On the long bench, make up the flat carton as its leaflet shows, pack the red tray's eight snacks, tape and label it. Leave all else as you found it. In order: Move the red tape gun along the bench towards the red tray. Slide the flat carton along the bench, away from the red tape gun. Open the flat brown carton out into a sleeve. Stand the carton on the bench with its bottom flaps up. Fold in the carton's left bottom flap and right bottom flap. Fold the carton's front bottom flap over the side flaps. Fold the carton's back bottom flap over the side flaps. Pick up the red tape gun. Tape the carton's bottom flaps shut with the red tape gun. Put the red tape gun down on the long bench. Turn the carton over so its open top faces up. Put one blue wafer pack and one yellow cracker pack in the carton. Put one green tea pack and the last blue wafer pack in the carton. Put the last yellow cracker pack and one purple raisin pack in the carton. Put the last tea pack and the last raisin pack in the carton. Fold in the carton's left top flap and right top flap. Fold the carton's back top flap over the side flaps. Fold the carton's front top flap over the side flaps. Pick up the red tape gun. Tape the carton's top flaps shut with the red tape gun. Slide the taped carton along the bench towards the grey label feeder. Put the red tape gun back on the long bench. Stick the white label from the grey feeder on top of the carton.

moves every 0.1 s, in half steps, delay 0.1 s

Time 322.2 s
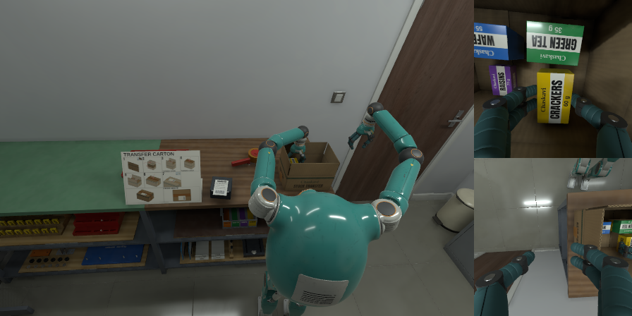C541 R681716526500600500400500493055t500463646i512535647m488535647e700679457 L601765540500600500400500491044t500532646i512471646m488471646e546700489

L501548498
L500534500500500500500
L500524500
L500512500
hold
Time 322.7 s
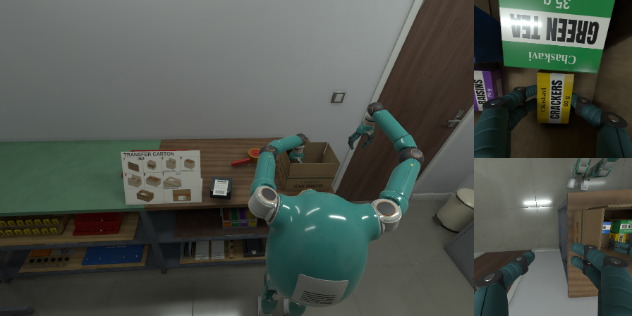C541 R681716526500600500400500493055t500463646i512535647m488535647e700678457 L601777540500600500400500491044t500532646i512471646m488471646e547707489

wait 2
Rt500499500i500502500m500502500 Lt500495499i500505499m500504499
Lt500499500i500501500m500501500
Rm500502500 Lt500501500i500498500m500498500
Lt500502500i500497500m500497500
Lt500503500i500496500m500496500
Lt500506500i500493500m500493500
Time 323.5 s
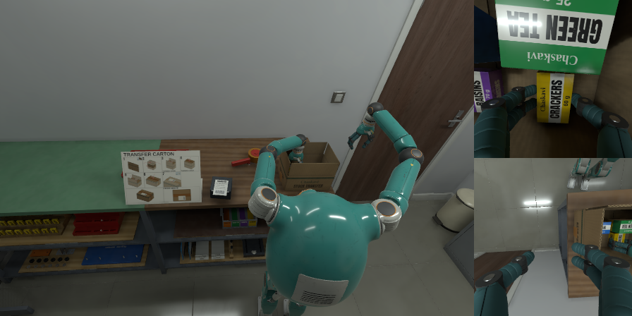C541 R681716526500600500400500493058t500462646i512537647m488537647e700679457 L601778540500600500400500491049t500535646i512469647m488469647e547707489

Lt500504500
Lt500502500i500496500m500496500
hold
hold
R494500499500512500500 L500486500
R483498498500536500500 L500460500
